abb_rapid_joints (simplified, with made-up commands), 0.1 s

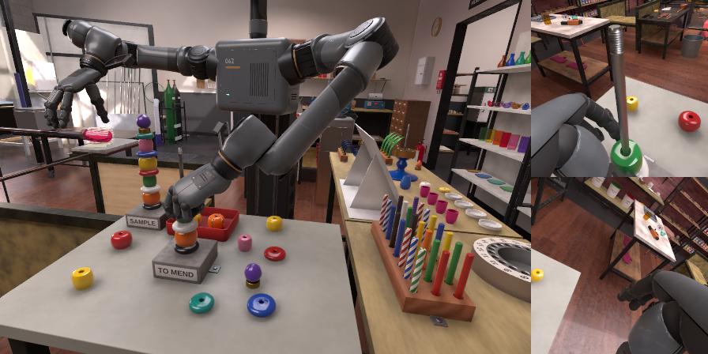R joints 49 87 -43 111 -109 63 -138, 552 -249 308, 0 0 -100, 100 0 0, 96, tips 17 -13 122, 29 106 123, 6 107 125, -18 107 121. L joints 78 62 -112 87 -20 16 151, 588 108 141, -25 -43 -87, -93 35 9, 18, tips 16 -23 124, 26 -70 125, 6 -45 64, -14 -42 56. Torso joints 789. Camera 1005 491 401, -86 -40 -31, -43 90 3
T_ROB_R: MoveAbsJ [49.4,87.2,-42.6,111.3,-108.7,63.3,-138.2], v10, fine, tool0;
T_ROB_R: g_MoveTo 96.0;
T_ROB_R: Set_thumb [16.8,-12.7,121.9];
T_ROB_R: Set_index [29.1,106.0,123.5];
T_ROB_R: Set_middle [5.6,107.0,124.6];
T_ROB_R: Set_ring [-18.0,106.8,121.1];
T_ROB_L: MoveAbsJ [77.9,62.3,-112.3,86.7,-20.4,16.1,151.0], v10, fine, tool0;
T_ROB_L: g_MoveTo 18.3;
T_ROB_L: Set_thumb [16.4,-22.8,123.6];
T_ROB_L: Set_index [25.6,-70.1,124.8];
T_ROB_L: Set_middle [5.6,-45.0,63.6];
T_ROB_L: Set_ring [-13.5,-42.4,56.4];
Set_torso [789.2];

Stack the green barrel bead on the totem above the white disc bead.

T_ROB_L: MoveAbsJ [77.2,62.1,-111.9,86.5,-20.3,15.7,150.6], v40, fine, tool0;
T_ROB_L: g_MoveTo 2.8;
T_ROB_L: Set_thumb [20.2,-42.3,119.1];
T_ROB_L: Set_index [23.7,-51.4,119.5];
T_ROB_L: Set_middle [5.6,-44.5,63.9];
T_ROB_L: Set_ring [-13.3,-41.7,57.1];
